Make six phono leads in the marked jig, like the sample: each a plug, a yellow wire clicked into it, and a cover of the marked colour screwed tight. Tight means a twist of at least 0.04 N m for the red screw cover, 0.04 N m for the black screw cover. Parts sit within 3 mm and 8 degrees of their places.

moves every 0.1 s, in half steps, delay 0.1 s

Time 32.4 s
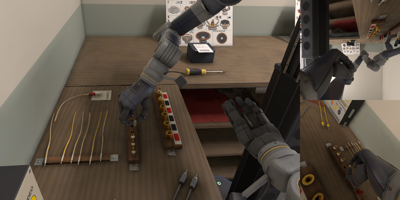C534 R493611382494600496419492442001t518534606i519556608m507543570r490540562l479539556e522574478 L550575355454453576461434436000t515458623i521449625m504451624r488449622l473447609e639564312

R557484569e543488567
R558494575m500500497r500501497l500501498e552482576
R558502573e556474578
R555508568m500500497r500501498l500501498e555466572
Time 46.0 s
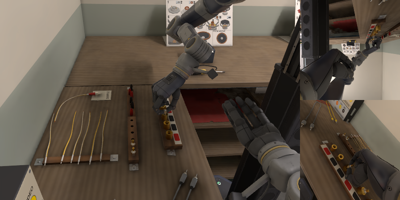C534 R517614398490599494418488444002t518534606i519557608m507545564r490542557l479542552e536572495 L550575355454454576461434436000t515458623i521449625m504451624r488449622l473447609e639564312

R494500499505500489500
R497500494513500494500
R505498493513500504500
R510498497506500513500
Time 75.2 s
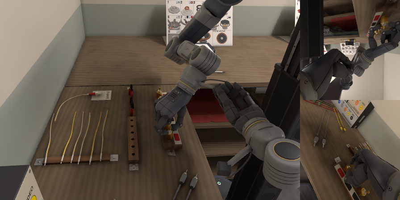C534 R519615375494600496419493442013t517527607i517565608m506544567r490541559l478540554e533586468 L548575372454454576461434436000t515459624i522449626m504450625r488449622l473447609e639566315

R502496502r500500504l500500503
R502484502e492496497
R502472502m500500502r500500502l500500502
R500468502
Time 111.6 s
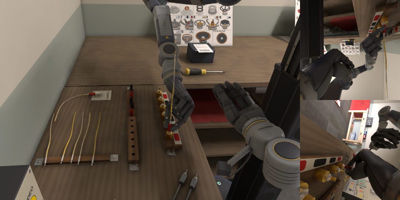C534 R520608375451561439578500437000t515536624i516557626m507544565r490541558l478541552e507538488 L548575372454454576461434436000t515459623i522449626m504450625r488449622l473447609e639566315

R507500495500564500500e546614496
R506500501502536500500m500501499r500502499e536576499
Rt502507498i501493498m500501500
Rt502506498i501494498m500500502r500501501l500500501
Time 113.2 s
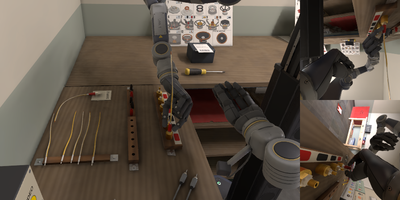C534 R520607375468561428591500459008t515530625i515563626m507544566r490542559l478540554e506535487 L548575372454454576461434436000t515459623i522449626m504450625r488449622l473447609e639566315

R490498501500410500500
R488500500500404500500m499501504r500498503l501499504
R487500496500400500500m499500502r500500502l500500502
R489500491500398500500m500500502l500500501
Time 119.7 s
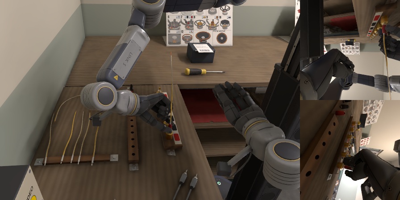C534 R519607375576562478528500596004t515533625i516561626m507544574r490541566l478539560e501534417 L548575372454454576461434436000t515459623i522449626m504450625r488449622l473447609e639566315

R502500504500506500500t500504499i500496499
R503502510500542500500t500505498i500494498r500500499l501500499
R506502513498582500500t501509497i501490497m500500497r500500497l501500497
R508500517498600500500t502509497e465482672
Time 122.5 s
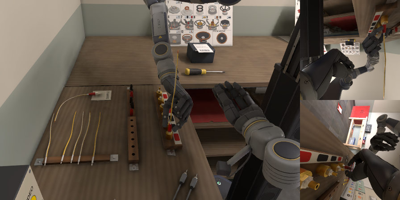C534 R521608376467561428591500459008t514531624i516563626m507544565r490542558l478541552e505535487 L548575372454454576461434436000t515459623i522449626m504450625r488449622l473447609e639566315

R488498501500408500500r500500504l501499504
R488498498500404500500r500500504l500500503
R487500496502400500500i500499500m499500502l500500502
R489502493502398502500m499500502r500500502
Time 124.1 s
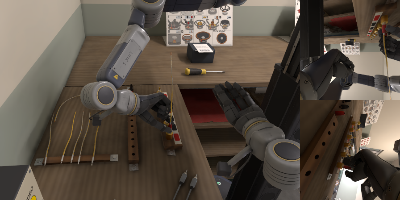C534 R519607375575562478528500596008t514530624i515563625m507543574r490540566l479539560e501534418 L548575372454453576461434436000t515459623i522449626m504450625r488449622l473447609e639566315

Rt500505500i500495500
R500502504498506500500t501504500i501495500e497494506
R503502508498542500500i501495500e474488564
R508502513500582500500t501504499i501497499l500500499e458482632
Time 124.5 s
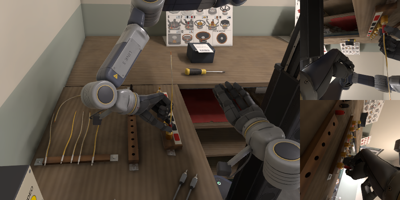C534 R519608375574562473533501594001t514535625i516559626m507543574r490540566l479539560e501533418 L548575372454453576461434436000t515459623i522449626m504450625r488449622l473447609e639566315

R510500517500600498500t501508497i501493497m500500497r500500498l500500497e464482666
R512500515498604498500t502509497i501492497r500500497l501500497e486482675
R513498510500604500500t502510497i501492497m500500497r500500497
R515498506500604500500m500500497r500500497l501501498
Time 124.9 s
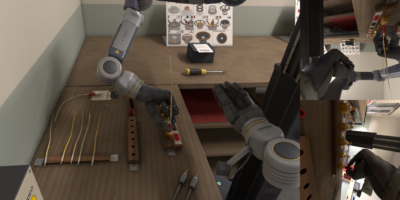C534 R520608375537561430588501547000t513536624i516557625m507543571r490540564l479539557e494530450 L548575372454454576461434436000t515459623i522449626m504450625r488449622l473447609e639566315

R515498504500600498500m500500497r500500497l500500498
R514498502500596498500m500500497r500500497l500500498
R514498500500592500500t503509498m500500497r500500497l500500498
R514498498498588500500
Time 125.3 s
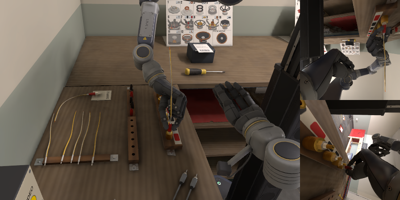C534 R520608375480562424597500475000t514536624i516557625m507544568r490540560l479540554e501530480 L548575372454454576461434436000t515459623i522449626m504450625r488449622l473447609e639566315

R513498494498586500500t503509497i501492498m500500497r500501497l500501498
R511498495500584500500
R509498495500578500500
R508498497500552500500m500501498r499501499l500501499e541592491
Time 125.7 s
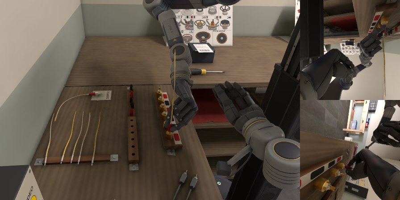C534 R521608375439561450563500422000t515536624i516558626m507544565r490541557l479541552e511547490 L548575372454454576461434436000t515459623i522449626m504450625r488449622l473447609e639566315

hold
hold
Rr500502499
hold
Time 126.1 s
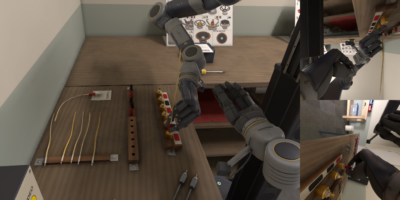C534 R521608375432561461550500413000t515537624i516558626m507545563r490541557l478542551e516558489 L548575372454454576461434436000t515459623i522449626m504450625r488449622l473447609e639566315

Rt501505499i501494498r500501500
Rt500501500i500499500r500499500
R502496502500490500500t500499500i500501500
R499496504500460500500t500498500i500502500r500499500
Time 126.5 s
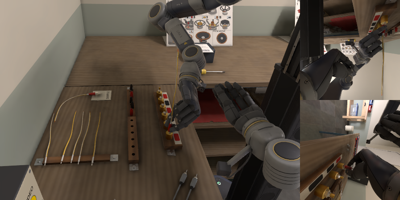C534 R521608375432561460551500414001t514535624i516559626m507545563r490542556l478542551e516558489 L548575372454454576461434436000t515459623i522449626m504450625r488449622l473447609e639566315

R495498509500430500500t500497500i499503500
R491498509500418500500t500496500i499504500
R489498507500416500500t500498500m500500502r500500502l500499501
R491498505500414500500t501498500m500498504l500500503
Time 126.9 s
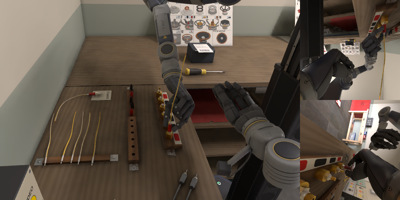C534 R520607375460561432587500450007t514532624i515562626m507545563r490541556l478542551e507538489 L548575372454454576461434436000t515459623i522449626m504450625r488449622l473447609e639566315

R490498503500410500500m500499507r500499505l500499504
R488500501500406500500m500500505l500499502
R488500498500402500500m500500503l501498504
R489500495500398500500m499500502r500500502
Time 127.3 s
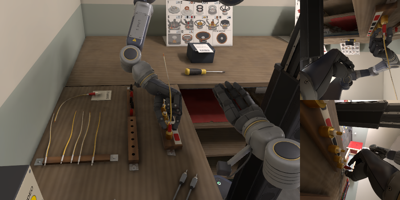C534 R520607376513561422599500517008t515531624i515564626m507544570r490540561l478540555e498529473 L548575372454454576461434436000t515459623i522449626m504450625r488449622l473447609e639566315

R491500491500398500500m499500502r500500502l501499504
R493500489502398502500m500500502r500500502l500500502
R497502488502396502500m500500502r500500502
R500502488500406500500m500500502r500500502
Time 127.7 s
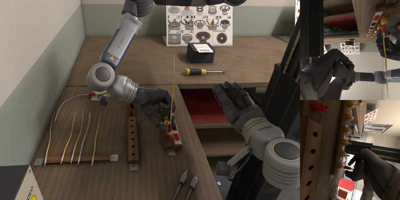C534 R518607375564562453559501581008t515531624i515564626m506543572r490540564l479539559e495532439 L548575372454454576461434436000t515459623i522449626m504450625r488449622l473447609e639566315

R503500494500444500500r500500502
R504500500m500501501
hold
Rm500500501
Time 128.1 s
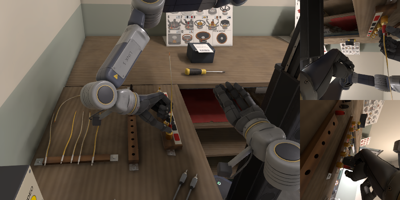C534 R519607375576561478528500596008t515531624i515564626m506544574r490540566l478539559e501534418 L549575372454453576461434436000t515459623i522449626m504450625r488449622l473447609e639566315

hold
hold
Rt500503500i501494499
R502500502t500505500i501493500
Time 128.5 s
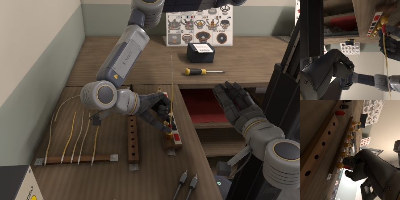C534 R519607375576561478528500596008t515531624i515564626m506543574r490540566l478539559e501535418 L548575372454453576461434436000t515459623i522449626m504450625r488449622l473447609e639566315

R502502504i501494500
R500502504500506500500t500505500i501494500e499496504
R503502508500542500500t500501500i500496499e475488562
R508504513500582500500t501506498i501492497m500500498r500500499l501500499e458484632
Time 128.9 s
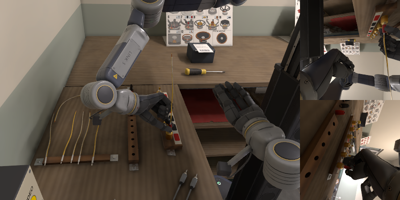C534 R519607374574562473533500594001t515534625i516558627m506543574r490540566l478539559e501534419 L548575372454454576461434436000t515459623i522449626m504450625r488449622l473447609e639566315

R510502517500600500500t502509497i502490496m500500497r500500497l501500497
R510498515500604500500m500500497
R513498508500604500500t502510497m500500497r500500497l501500497
R515500506500604500500t503510497m500500497r500500497e525490652
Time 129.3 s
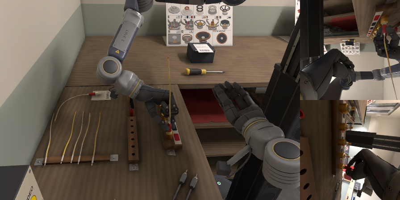C534 R520608375537562430588500547000t514535624i516556625m506543571r490540563l479539557e494531451 L548575372454454576461434436000t515459623i522449626m504450625r488449622l473447609e639566315

R515500504500600500500m500500497r500500497l500500498e539502636
R514500502500596500500e547518615
R514500500498590500500m500500497r500500497l500500498
R512500499498586500500
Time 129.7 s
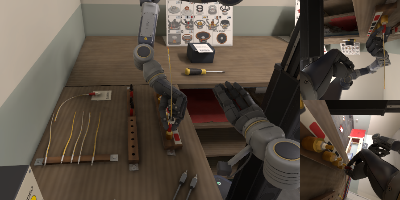C534 R521608375480562424597500475000t514535624i517556626m506544568r490540560l479539554e501532481 L549575372454454576461434436000t515459623i522449626m504450625r488449622l473447609e639566315

R510498497500582500500m500500497r500501497l500501498
R509498495500578500500
R509500495500576500500m500501497l500501499e560628511
R508500497500558500500r499501499l500501499e565620504
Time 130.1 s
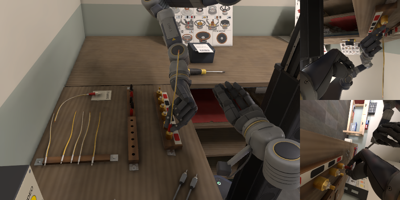C534 R521608375440561448565500424000t515535624i517557626m507544565r490541557l479540552e509544489 L548575372454454576461434436000t515459623i522449626m504450625r488449622l473447609e639566315

R506500501500526500500e534558498
R502500502500506502500
Rt503509498i501490497r500502499l500501499
hold
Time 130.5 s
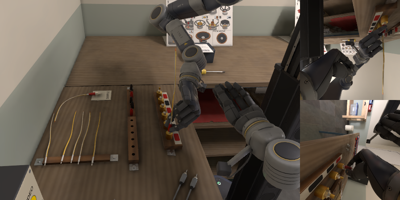C534 R521608375431561461549500413000t515536624i516557626m507545563r490542556l478541551e517560489 L548575372454454576461434436000t515459623i522449626m504450625r488449622l473447609e639566315

Rt503508498i501491497
R502498502t501503499i501496499r500499500
R502498502500498500500t500499500i501500500l500499501
R500498504500474500500t500498500i500501500
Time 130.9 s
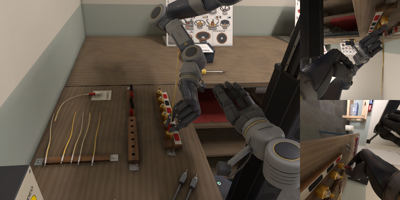C534 R521608375431561461550500413001t515535624i516558626m507545563r490542556l478542550e517560489 L548575372454454576461434436000t515459623i522449626m504450625r488449622l473447609e639566315

R497498506500442500500t500497500i500503500
R493496509500422500500t500496499i499504499
R491496507500416500500
R491498507500414500500t500498500i499503500m500498503r500499504l501499503
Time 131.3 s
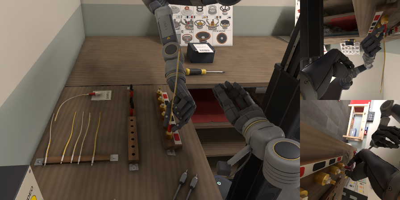C534 R521607375455561435582500443006t515531624i516561625m507545563r490542556l478541551e508541489 L548575372454454576461434436000t515459623i522449626m504450625r488449622l473447609e639566315

R491498505500412500500m500499507
R490498501500410500500m500499507r500499507l501498504
R488500500500404500500m500500503l501499505
R488502498502400500500m500500502r500500504
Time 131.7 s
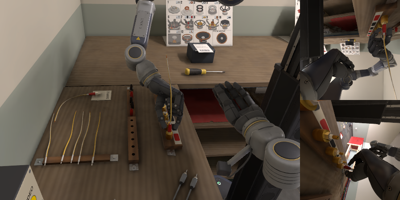C534 R520607376505561421600501507008t515530624i515564626m507543570r490540562l478539555e499528475 L548575372454454576461434436000t515459623i522449626m504450625r488449622l473447609e639566315

R489500493502398500500m500500502r500500502
R493500489500398500500r500500502l500500502e497516329
R494502487500396500500m500500502e520522320
R498502486500396502500m500500502e542524321
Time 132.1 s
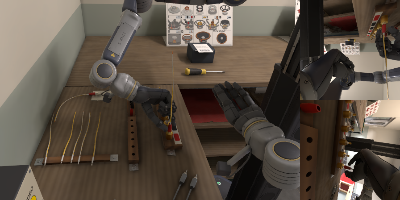C534 R519607375559561447566501575008t515530624i515564626m507543571r490540565l479539559e494529443 L548575372454454576461434436000t515459623i522449626m504450625r488449622l473447609e639566315

R503500492502424502500
R504500498502466500500m499501502
hold
hold
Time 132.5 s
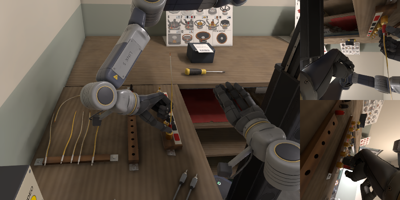C534 R519607374576561478528500596008t515530624i515564626m506543574r490540566l479539560e501533417 L549575372454453576461434436000t515459623i522449626m504450625r488449622l473447609e639566315

hold
hold
hold
Rt500505500i500493500
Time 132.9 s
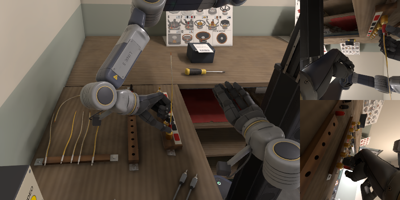C534 R519607375576561478528500596009t515530624i515564626m506544574r490540566l479539560e501533417 L548575372454454576461434436000t515459623i522449626m504450625r488449622l473447609e639566315

R502500502500500502500
Rt500505500i501493499
R502502504498508500500t500504500i501493499
R503504508498544500500t501502499i501495499
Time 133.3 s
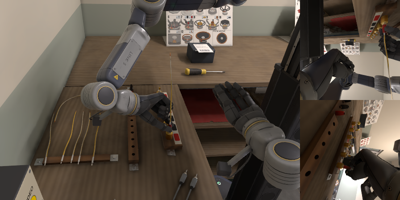C534 R519607375575562478528500596001t515534625i516558626m506544574r490540566l479539560e501533417 L548575372454454576461434436000t515459623i522449626m504450625r488449622l473447609e639566315

R506502513500582500500t501507497i501491497m500500498r500500498l500501498
R508500517500600500500t502508497i502490496m501500497r500500497l501500497e464478664
R512500515498604500500m501500497r500500497l501501497
R513500510498604500500i501492497m500500497r500500497l501501497
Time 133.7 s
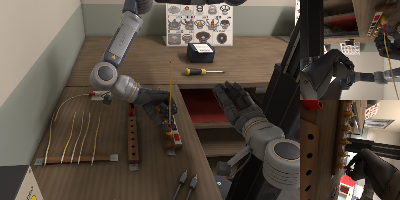C534 R520608375549562439578500563000t514534624i516556625m506544572r490540564l479539557e494530441 L548575372454454576461434436000t515459623i522449626m504450625r488449622l473447609e639566315

R515500506500602500500m500500497r500500497
R513500504500600500500i501493498m500500497r500500497l500500498
R512500502500596500500t503509498m500500497r500500497l500500498
R514500500500592498500
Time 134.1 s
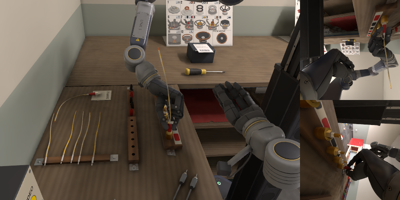C534 R520608375493562422600501492001t514534624i516556625m507544568r490540560l479540554e498529474 L549575372454454576461434436000t515459623i522449626m504450625r488449622l473447609e639566315

R514500496498588500500m500500497r500501497l500501498
R511500495498586500500
R509500495500584500500m500500497l500501498
R509500495500580500500r499501499
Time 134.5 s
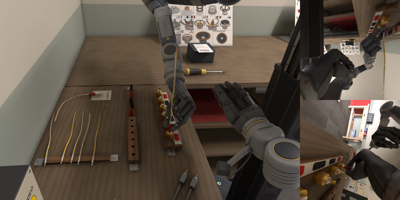C534 R521608375447561442574500432000t514535624i516556626m507544565r490541557l478541552e508540489 L548575372454454576461434436000t515459623i522449626m504450625r488449622l473447609e639566315

R508500497500552500500
Rt503508497m500501498r500501499
hold
hold
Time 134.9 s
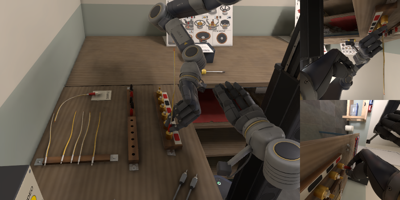C534 R521608375432561461550500413001t514535624i516556626m507545563r490542556l478541551e516559489 L548575372454454576461434436000t515459623i522449626m504450625r488449622l473447609e639566315

hold
R502498504t502505499i501495498
R502498504500496500500t500501500i500499500
R499498504500466500500t500499500i500501500
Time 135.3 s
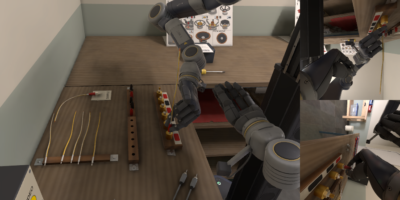C534 R521608375432561460550500414001t515535624i516557626m507545562r490542556l478541551e516559489 L548575372454454576461434436000t515459623i522449626m504450625r488449622l473447609e639566315

R497498508500434502500t500497500i500502500
R493498509500420502500t500496500i499503500
R491498507500416500500t500496500i499503500
R489498505500414498500t500499500i499505500m500500502r500499502l500499501
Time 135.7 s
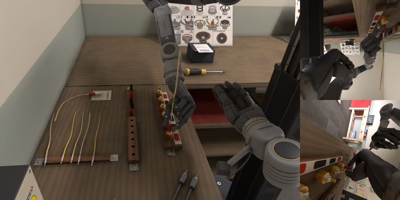C534 R521608375457561433585501447006t514531624i515560626m507545562r490542556l478541551e507539489 L548575372454454576461434436000t515459623i522449626m504450625r488449622l473447609e639566315

R488498503502410500500i500503499m500497504r500497503l501498503
R488498501502406500500t501500500m500500505r500499506l501498505
R488500498500402500500m500498505r500499504
R487500496500400500500m500500507r500500503
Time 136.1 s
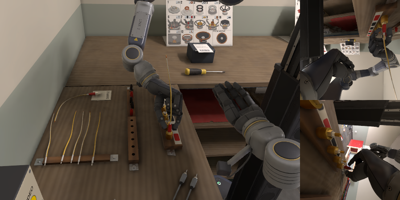C534 R520607376510561422599500513008t515531624i515563625m507544567r490540561l479539555e498528474 L548575372454454576461434436000t515459623i522449626m504450625r488449622l473447609e639566315

R491500493502398500500r500500502l500500502
R493500489502396502500r500500502
R494502487500396502500m499500502r500500502l500500502
R498500486500402500500r500500502l500500502
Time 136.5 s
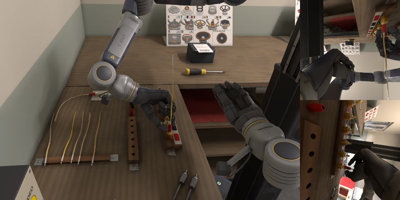C534 R519607375562562451561501579008t515530624i515564625m507543573r490540564l479539557e494531441 L548575372454454576461434436000t515459623i522449626m504450625r488449622l473447609e639566315

R503500492502438500500m500500501r500500502
R504500498500476500500
hold
hold
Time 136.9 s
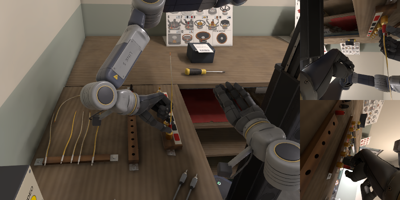C534 R519607374576561478528500596008t515530624i516564625m506543574r490540566l478539559e501534418 L549575372454453576461434436000t515459623i522449626m504450625r488449622l473447609e639566315

hold
hold
hold
Rt500504500i500496500
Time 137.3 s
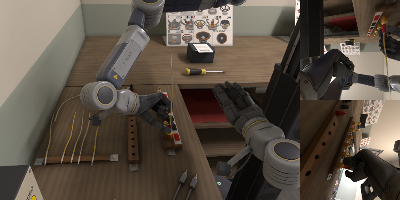C534 R519607375576562478528500596008t515530624i516564625m507543574r490540566l478539559e501534418 L548575372454453576461434436000t515459623i522449626m504450625r488449622l473447609e639566315

R502500504
Ri500496500
R502502504500508502500t500503500i500496500
R505504507500544502500i501496500e474486562
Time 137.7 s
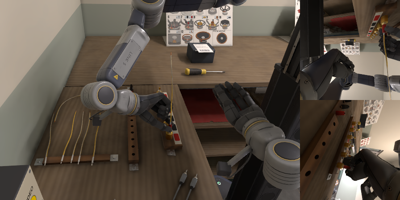C534 R519607375575562478528500596002t515534624i516560625m507543574r490540566l478539559e501534418 L548575372454454576461434436000t515459623i522449626m504450625r488449622l473447609e639566315

R508502513500582500500t500499500i500498500
R508500517500600500500t501503499i501496498m500500499
R510498515498604500500t501508498i501492497m500500497r500500497l501500498
R513496510498604500500t502508498i501494498e507484664
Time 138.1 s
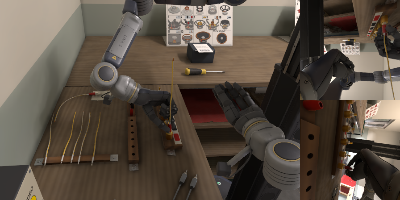C534 R520608375549562439578500563001t514534624i516557625m507543573r490540566l478539559e494531442 L548575372454454576461434436000t515459623i522449626m504450625r488449622l473447609e639566315

R515498506498602500500t502509497m500500497r500500497l501501497
R515498504500600498500i501494498m500500497r500500497
R514498502500596498500t502508498m500500497l500500498
R514498500498590500500m500500497r500500497l500500498
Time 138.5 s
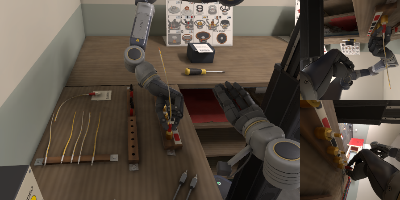C534 R520608375493562422600500492000t515535624i516557625m507543569r491540561l479540556e498530474 L548575372454454576461434436000t515459623i522449626m504450625r488449622l473447609e639566315

R514498498498586500500
R514498496498584500500m500500497r500500497l500501498
R511498495500582500500
R509498493500580500500m500500497r499501498l500501498
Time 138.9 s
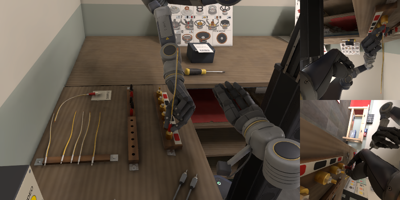C534 R521608375447561441574500433000t515535624i516557625m507544566r491540558l479540553e507540489 L548575372454454576461434436000t515459623i522449626m504450625r488449622l473447609e639566315

R508498497500554502500
R506498501500522502500
Rt501507498i501493498m500501499r500501499l500501499
hold
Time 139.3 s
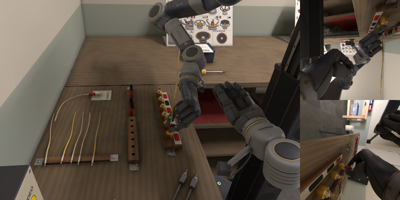C534 R521608375431561461549500413000t515536624i516558625m507544564r490541557l478541552e515558488 L548575372454454576461434436000t515459623i522449626m504450625r488449622l473447609e639567315

hold
R504496501t501505498i501495498r500501500
R502496502500494500500t500501500i500498500r499500500
R500496504500466500500t500499500i500501500r500499500
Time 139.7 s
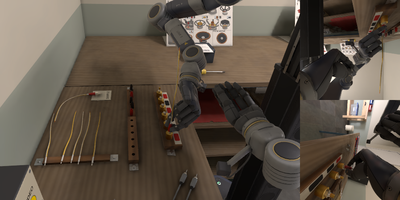C534 R521608375431561461550500413001t515535624i516558625m507545563r490542556l478542551e515559488 L548575372454454576461434436000t515459623i522449626m504450625r488449622l473447609e639567315

R497496508500434500500t500498500i500502500
R493498509500420500500t500497500i500504500
R489498507500416500500
R489498507502414500500t500498500m500500502r500500502l500499502
